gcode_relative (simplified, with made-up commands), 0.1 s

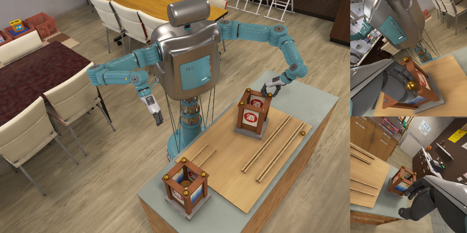R 401 -360 1155, 0 1 -100, 100 0 0, 35, tips 15 22 124, 24 72 125, 7 71 125. L 452 295 1055, 0 1 -100, 64 76 1, 25, tips 15 -26 124, 25 -66 126, 6 -65 125. Base. Camera 1278 -567 2101, -65 22 -73, 42 90 -10

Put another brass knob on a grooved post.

T1 G91 G1 X0.0 Y0.0 Z0.0 A0.0 B0.0 C0.0 S34.7
T2 G91 G1 X0.7 Y0.0 Z0.0 A0.2 B-0.4 C11.7 S35.1
T2 M100 (index) 0.0 1.4 1.0
